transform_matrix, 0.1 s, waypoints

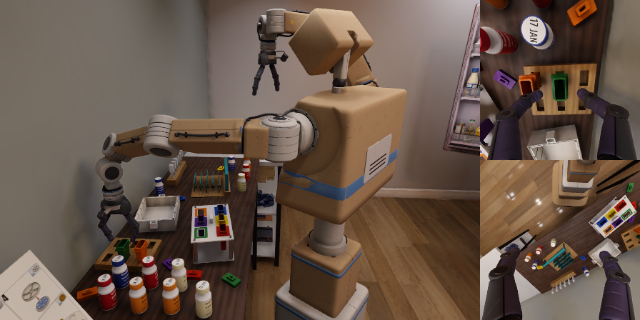R 380 -136 513, 2 0 -100, 0 100 0, 126, tips 0 -74 146, 0 74 147. L 477 489 104, -1 -1 -100, 80 59 -1, 56, tips 0 36 146, 0 -36 147. Base. Camera -380 870 683, 63 -70 -35, -75 -67 -1
right matrix: -1.000 0.000 0.022 0.380 0.000 1.000 0.003 -0.136 -0.022 0.003 -1.000 0.513; gripper: 0.126; thumb: 0.000 -0.074 0.146; index: 0.000 0.074 0.147
left matrix: -0.594 0.805 -0.005 0.477 0.805 0.594 -0.012 0.489 -0.007 -0.012 -1.000 0.104; gripper: 0.056; thumb: 0.000 0.036 0.146; index: 0.000 -0.036 0.147
base: 0.000 0.000 0.000

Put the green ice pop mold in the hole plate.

right matrix: -1.000 0.000 0.024 0.379 0.001 1.000 0.005 -0.136 -0.024 0.005 -1.000 0.513
left matrix: -0.597 0.802 -0.005 0.477 0.802 0.597 -0.008 0.489 -0.004 -0.009 -1.000 0.104
base: 0.000 0.001 0.001
